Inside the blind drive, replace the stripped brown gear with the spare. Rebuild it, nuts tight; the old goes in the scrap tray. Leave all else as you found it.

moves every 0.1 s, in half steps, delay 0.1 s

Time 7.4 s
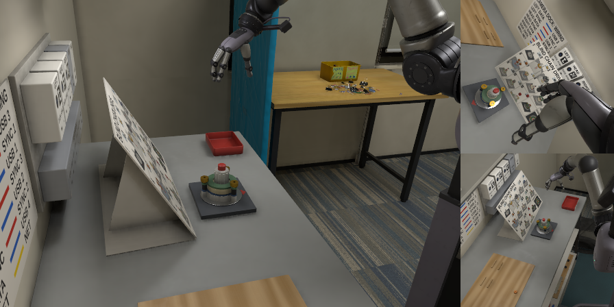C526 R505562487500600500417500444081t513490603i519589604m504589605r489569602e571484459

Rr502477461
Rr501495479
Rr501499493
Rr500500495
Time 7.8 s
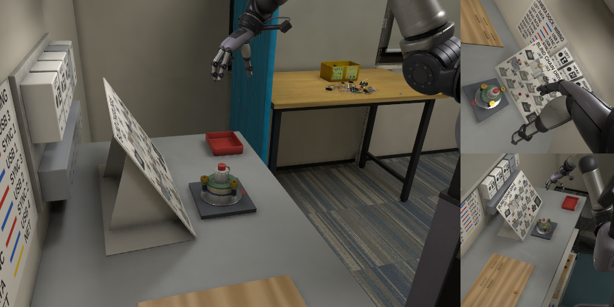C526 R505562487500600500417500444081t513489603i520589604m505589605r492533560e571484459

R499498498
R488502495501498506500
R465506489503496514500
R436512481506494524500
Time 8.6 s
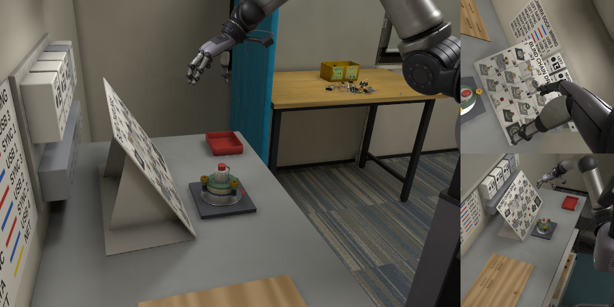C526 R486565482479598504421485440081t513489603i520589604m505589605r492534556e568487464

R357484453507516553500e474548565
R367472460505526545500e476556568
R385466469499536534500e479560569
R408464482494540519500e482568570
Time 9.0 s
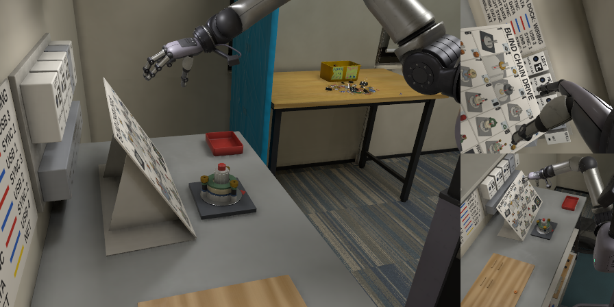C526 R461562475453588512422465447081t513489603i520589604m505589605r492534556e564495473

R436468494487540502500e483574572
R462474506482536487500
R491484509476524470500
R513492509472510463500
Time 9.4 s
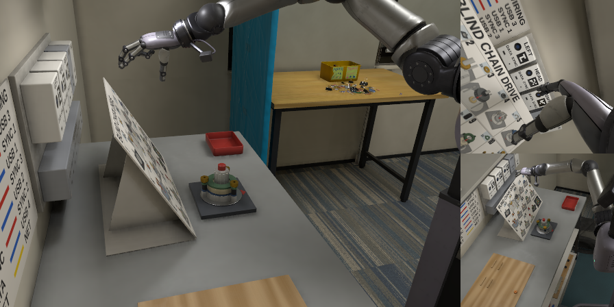C526 R450558475456589516413462470081t513489603i520589604m505589605r492534556e561506485

R532494506468494460500e498574548
R543494501465482462500e501570542
R550490497463474467500e503568537
R550486497465470475500e506554529
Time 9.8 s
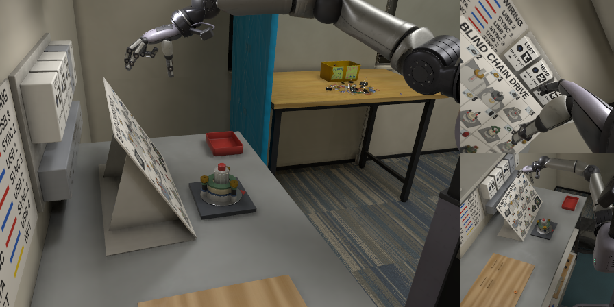C526 R456557475478598497406478472081t513489603i520589604m505589605r492534556e561518493

R546484497469470484500e505546522
R537484497475474490500e503536514
R526488498482482496500
R515494499
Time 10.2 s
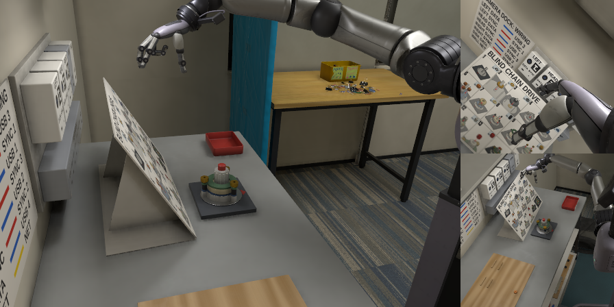C526 R463555474490597477410481461081t513489603i520589604m505589605r492534556e561527498

R508496498
hold
hold
hold
hold
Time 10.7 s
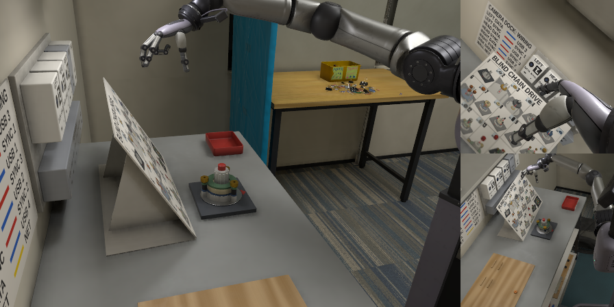C526 R464554474491596474411480459081t513489603i520589604m505589605r492534556e562529498

hold
R504496498
R505496497
hold
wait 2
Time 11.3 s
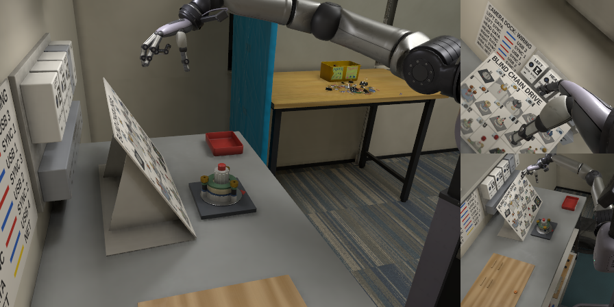C526 R465554474491596474411480459081t513489603i520589604m505589605r492534556e562529499

hold
R504500494499498498500
R506502490498496496500
R509506482497492495500
R514510475496490493500e492512497
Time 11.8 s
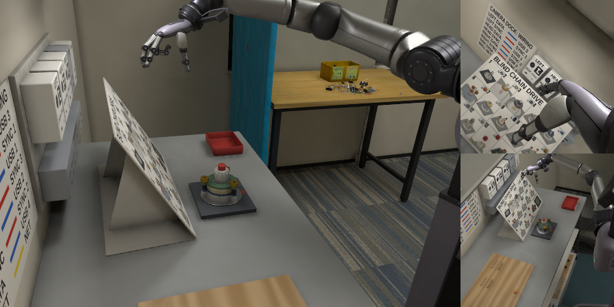C526 R465554473492596473411481458081t513489603i520589604m505589605r492534556e562529498

R519516468496486488500e488518495
R525520465495484487500e489524496
R529522465495482485500e494522496
R536522468492482484500e496522500
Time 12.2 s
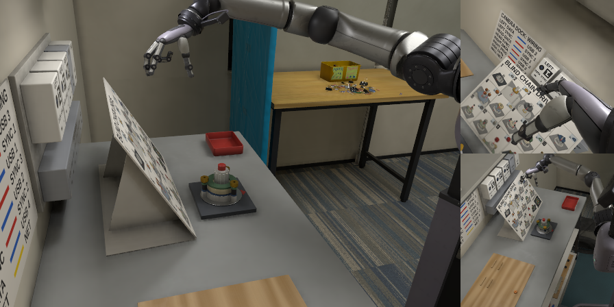C526 R468557468501596470414486451081t513489603i520589604m505589605r492534556e560531498

R540520473491480482500e496524500
R544518480491480482500e499524503
R545516491491482482500e501526506
R547512499494484483500e502522508
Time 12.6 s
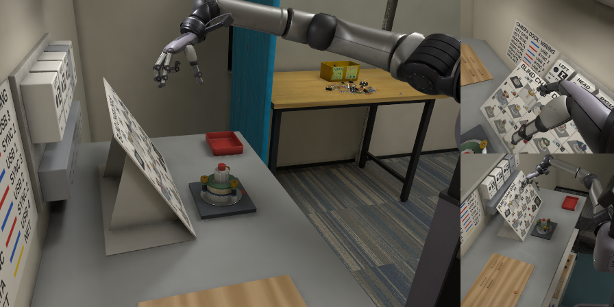C526 R475561463514593467419492442081t513489603i520589604m505589605r492534556e559535498

R547508508494484483500e507520510
R547502512495486487500e508516512
R543498519496486488500e510512511
R539494519497488490500e510510511
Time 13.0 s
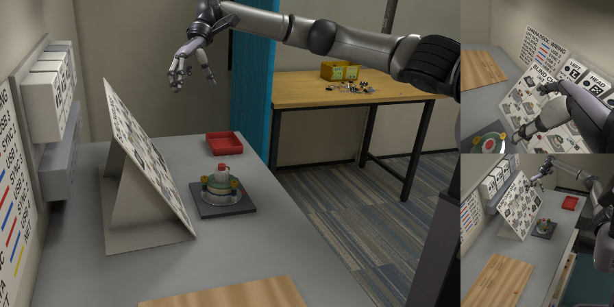C526 R483563465526590465424496435081t513489603i520589604m505589605r492534556e561539499

R534492519497490490500
R531492516498492492500
R525492514
R518494509501496497500
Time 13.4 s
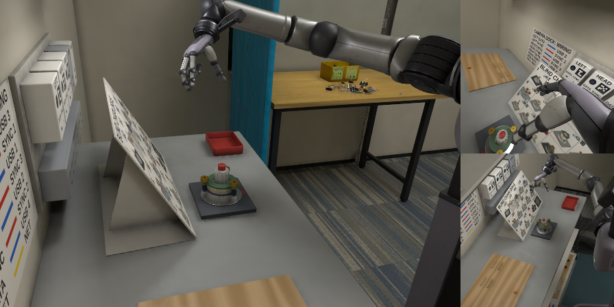C526 R489562468532588465428499431081t513489603i520589604m505589605r492534556e562541501

R510496506
hold
R502498499
hold
hold
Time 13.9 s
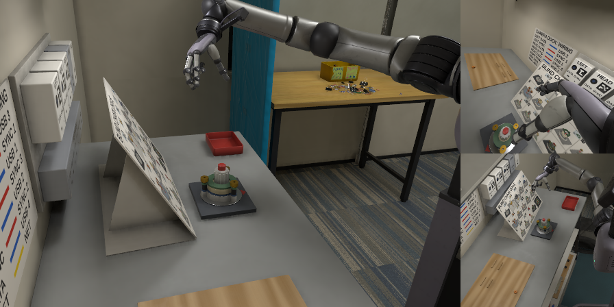C526 R491561470533588466429500430081t513489603i520589604m505589605r492534556e563541502

R503500496
R501510497e499512498
R502526499e499526498
R502544499e499542498
R502556499e500550500
R501560497e500554500
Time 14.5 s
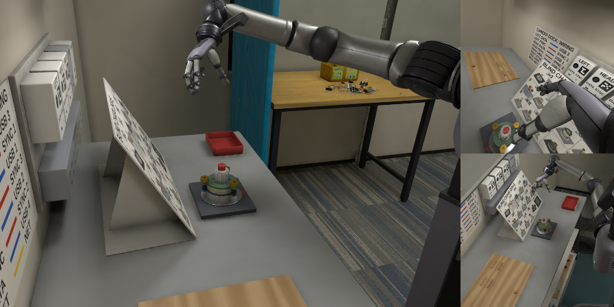C526 R491565470533588466429500430081t513489603i520589604m505589605r492534556e563545502

R501558497e500554500
R501552497e500552500
R502550499e500550500
R502548499e500550500
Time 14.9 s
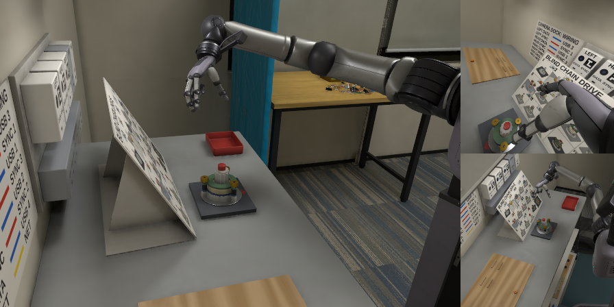C526 R491576469534588466429500430081t513489603i520589604m505589605r492534556e563554502

R502548499e499550498
R501548497e499550498
R501548497e499550498
R501546497e499550498
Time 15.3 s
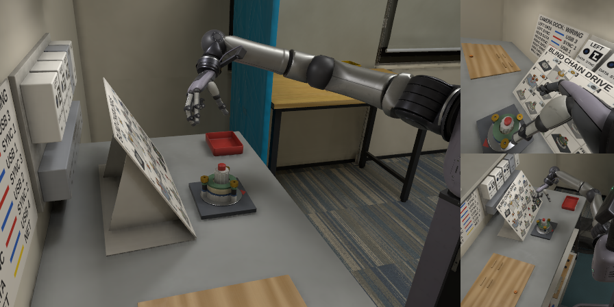C526 R491584470533588466429500430081t513489603i520589604m505589605r492534556e564563502

R502540499e496550497
R502526499e496538497
hold
hold
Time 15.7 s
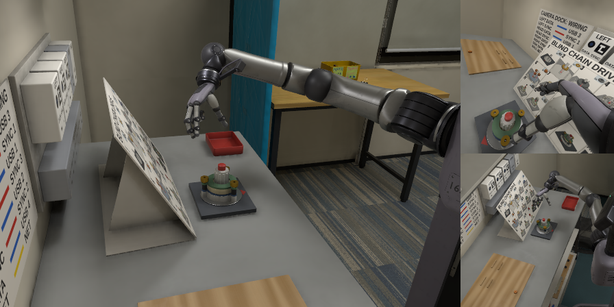C526 R491592470533588466429500430081t513489603i520589604m505589605r492534556e563571502

hold
hold
hold
R509506491508500507500t500507501i500490501m500493500
R519512484518500518500t500512501i500485501m500488500
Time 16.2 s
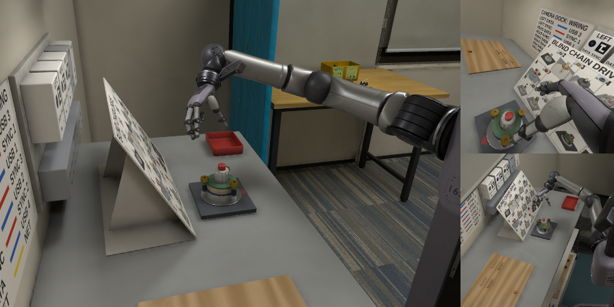C526 R491592469533588466429500430081t513490603i520589604m505589605r492534556e563572502

R530520471531500531500t500512501i500487500m500488500
R538526465540500540500t500512500i500489500m500488500
R539530462542500544500t500511500i500495500m500489500
R535532467540498540500t500506500i500495500m500495500
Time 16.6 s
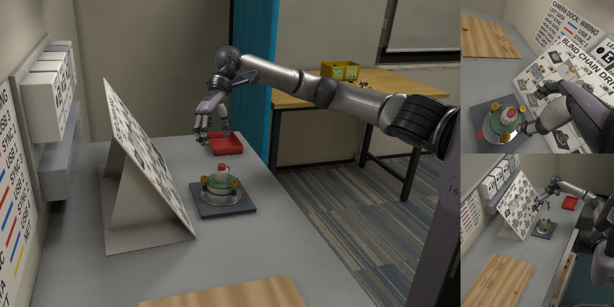C526 R495596466517597484429501430056t513504605i520571605m505574605r492534556e570577506

R526534476528498528500t500505500i500497500m500495500
R516534483t501513499i500493500m500494499r500500499
R507526492505500506500t500502500i500499500m500498500r500501500
R503514496501500502500t501514498i500493499m500492499r500500499
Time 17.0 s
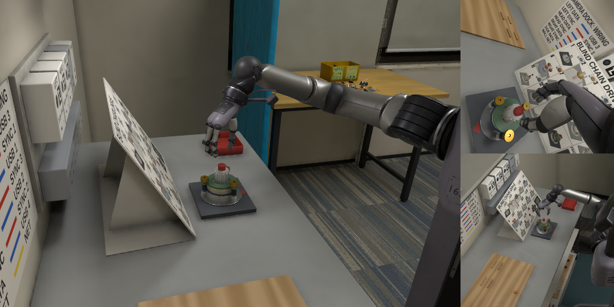C526 R499602462501600499429500430039t513515604i520566605m505566605r492534555e576582510

Rt499495500i500502500m500502500r500500501
hold
hold
R501498497
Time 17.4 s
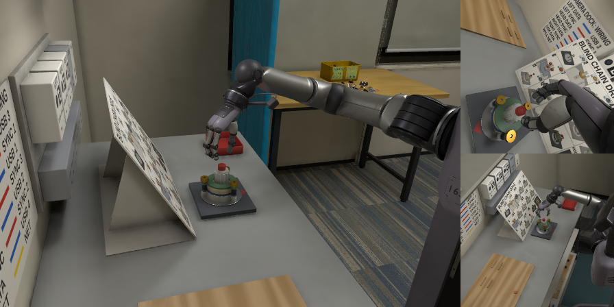C526 R499603462500600500429500430041t512513604i520566605m505567605r492534556e577582510

R501506497t500505500i500497500m500498500r500500499
R500520496t502523495i499489498m500489498r500500498
R500534496t501505500i500498500m500498500r500500499
R501538497t502521494i499489498m500489497r500500499
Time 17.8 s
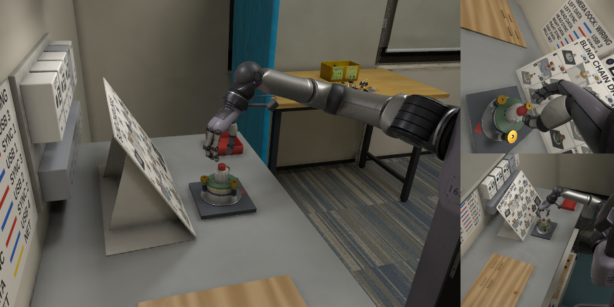C526 R499605462500600500429500430025t513524603i519561605m505562604r492534555e577582510

R501534497t499490502i501503501m500502501r500500501
R501528497
R501522497m500505502
hold
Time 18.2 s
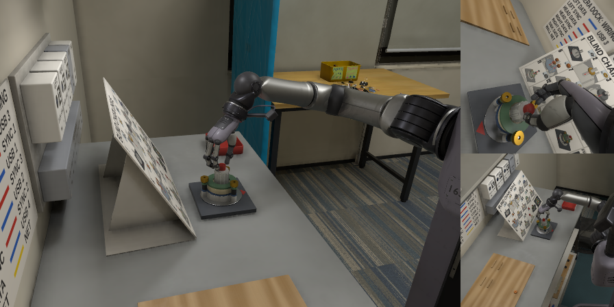C526 R499611462500600500429500430030t513519604i520562605m505562605r492534555e579583511

hold
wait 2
Rt500506500i500495500m500495500
hold
Rt500506500i500494500m500495500
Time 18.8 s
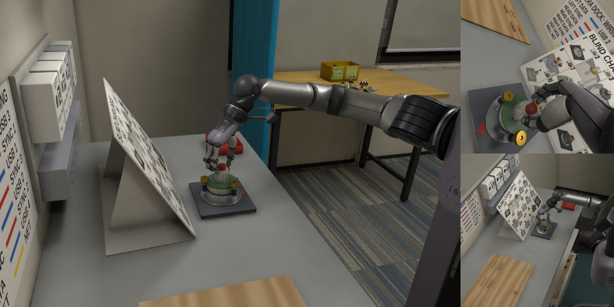C526 R499613462500600500429500430033t512516604i520562605m505562605r492534555e579583511

Rt500505500i500494500m500495500
Rt500504500i500494500m500495500
Rt500504500i500494500m500495500
Rt500502500i500494500m500495500
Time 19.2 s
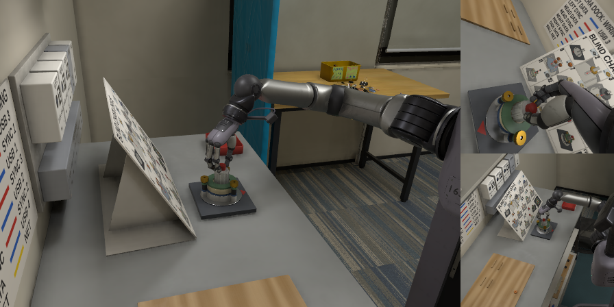C526 R499613462500600500429500430019t512523605i520554606m505555605r492534555e579583511

Rt500499500i500494500m500495500
Ri500499500m500495500
Rt501509498i499495499m500497499
Rt503524491i497489495m499492495r500500498
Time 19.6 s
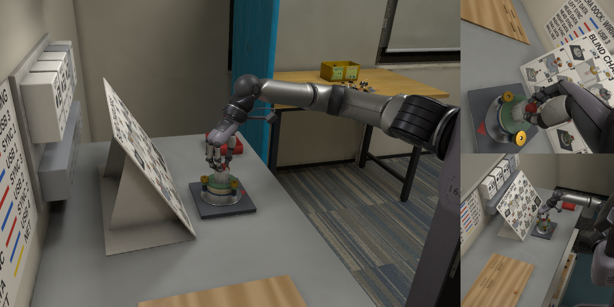C526 R499612462500600500429500430015t512523605i521550606m505550606r492534555e579583511

Rt504535484i496483493m499486492
Rt503528488i497486494m499489494r500500497
hold
Rt505528487i498485493m500487493r500500498
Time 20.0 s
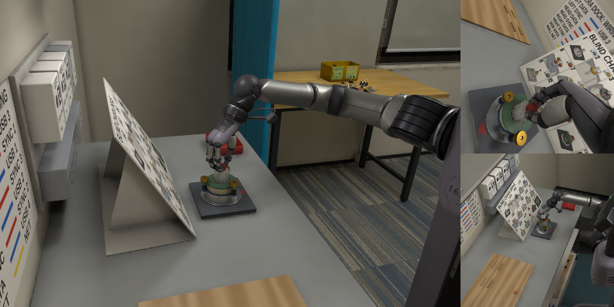C526 R499613462500600500429500430011t512526604i519549606m504550605r492534553e579583511

Rt505531484i497483492m500486492r500500498
Rt506534482i497481491m500484491r500500498
Rt506535481r500500498
R500494500r500500498
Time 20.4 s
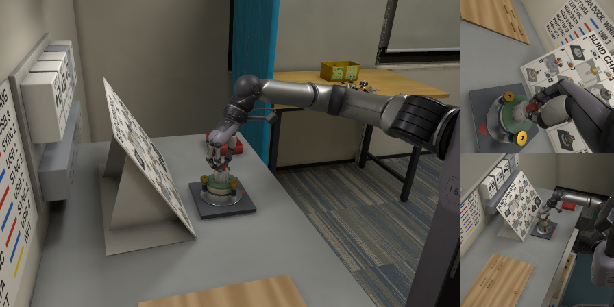C526 R499613462500600499429500430010t512527604i518549605m503550605r492534551e579583511

R499488498r500501498
R499482498
R499474498
R502470499t504534482i498479490r500501499
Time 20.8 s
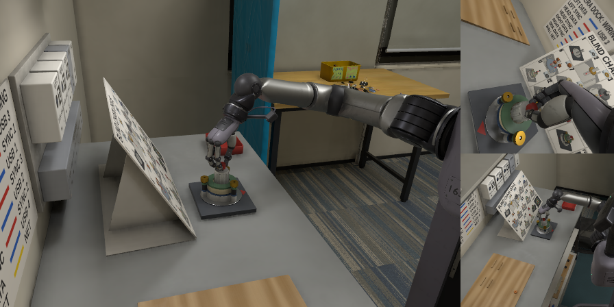C526 R499611462500600499429500430010t513527604i518550606m503549605r492535548e579583511

R501470497
R501474497
Rt502533482i496480490m501484491r500501499
hold
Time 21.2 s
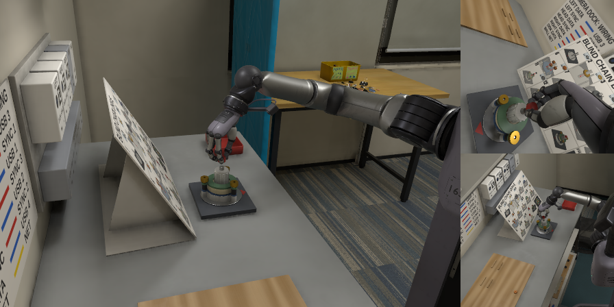C526 R499607462500600500429500430009t513528604i521549606m503550605r492536548e578583511

hold
hold
hold
Rt505532483i496481491m500481490
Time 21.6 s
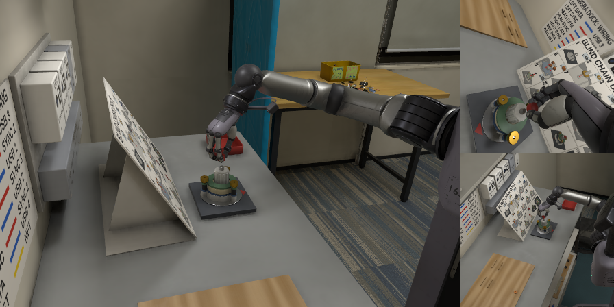C526 R499606462500600500429500430009t510528603i520549605m504551605r492537547e578583511

R499498498
hold
Rt507526489i496487494m500483491
Rt508522491i496490495m500484491
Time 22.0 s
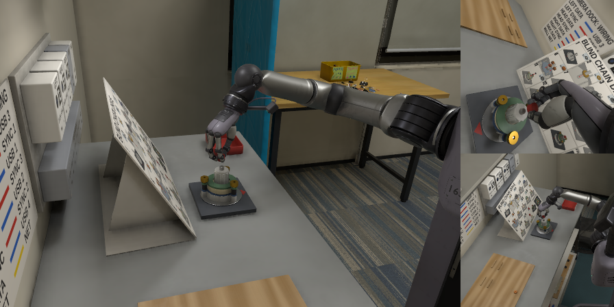C526 R499606462500600500429500430008t507529603i522546605m505552606r492537547e578582510

Rt509522491
Rt510524490
R502498495
R507498478500498500500
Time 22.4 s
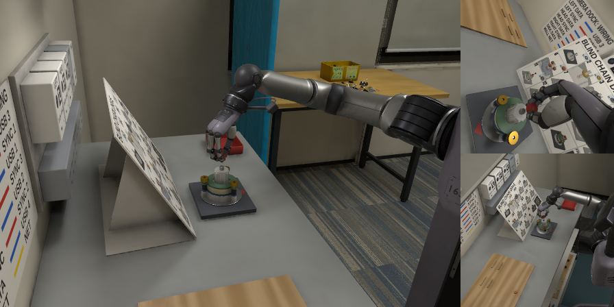C526 R499606462500600500429500430010t510527604i521547605m508551605r492537547e578582510

R515500454500494500500
R525500422500490500500
R534500395500488500500
R542498375500484500500
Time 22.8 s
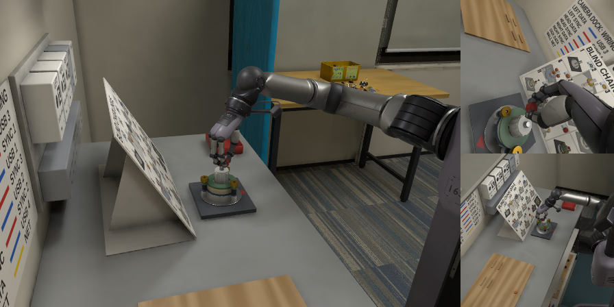C526 R501606453500600500431500427011t512527604i521548605m508551605r492537547e576582510

R546498365500484500500
R547500359500482500500t507528487i496485494m497484491
R547504359500482500500t507532484i495483493m496482490
R543520373500482500500t507535481i495482491m496480488
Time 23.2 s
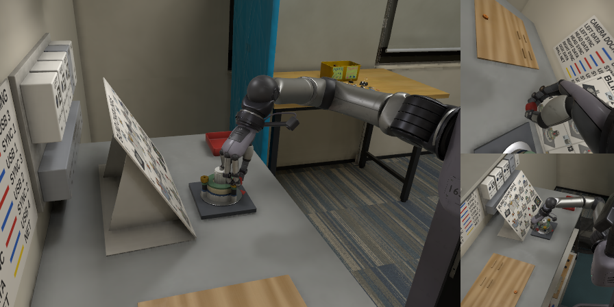C526 R509606430500600500439500421011t513527604i522548605m509551605r492537547e569577506

R538538393500482500500i495481491
R527564426499486498500i499480490m497482489
R516584456499488498500t501534482m500484491
R508594480498490501500
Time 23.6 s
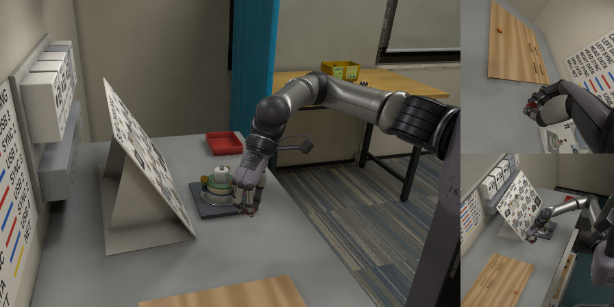C526 R515614413501600501447501415007t520530603i521549605m503549604r492537547e560572499

R504596494498490501500t497529485i496478490
R504582498
R502564499500496500500t493527485i496476488
R502546499
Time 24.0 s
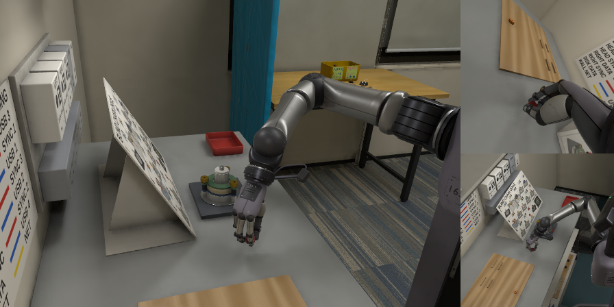C526 R515630411501600500451501413005t522531603i521551606m502548604r492537547e559573497

R500532500500498500500t492527485i495478489
R502520499
Rt493528485m502483490
R502502499i495480491m502482489
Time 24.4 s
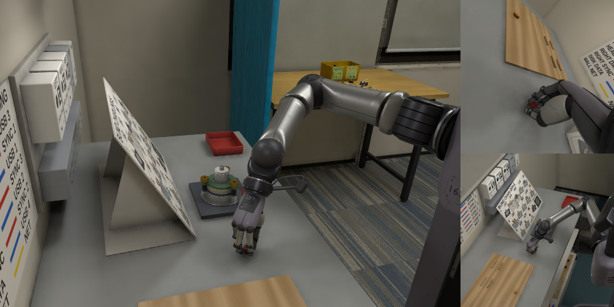C526 R515635411501600500452500412007t516530603i521549605m502550605r492537547e558573497

hold
Ri496484492m501480488
Rt503524489i497490495m501483491
Rt506509498i500499499m500493497
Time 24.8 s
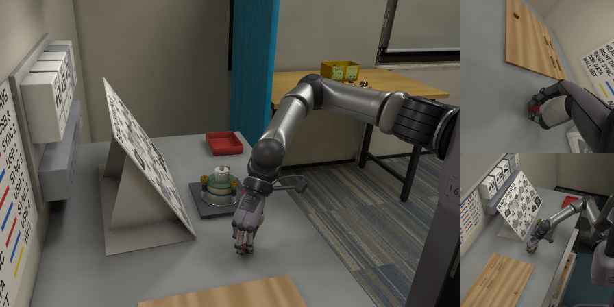C526 R515635411501600500452500412007t503529602i518543603m505553605r492537547e558573497

Rt510499502i502505502m498499500
Rt510497501i502507502m498500500
Rt506498500i501507501m499502500
Rt503497499i501506500m499504500
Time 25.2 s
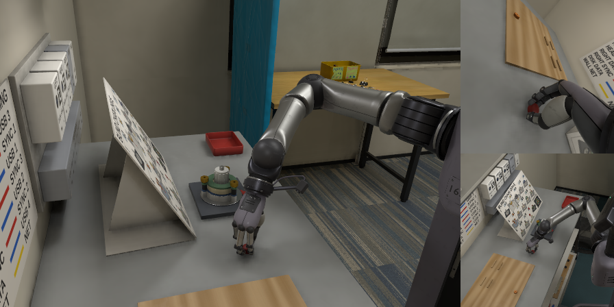C526 R515635411501600500452500412012t509525604i520547604m503554605r492537547e558573497

R500500500t502489500i500515500m500513500r500499504
R500490500t502480501i500522501m501524500r500497505
R501476497t502483501i501521501m501527499r500498506
R501460497i500512500m502517499r500499504
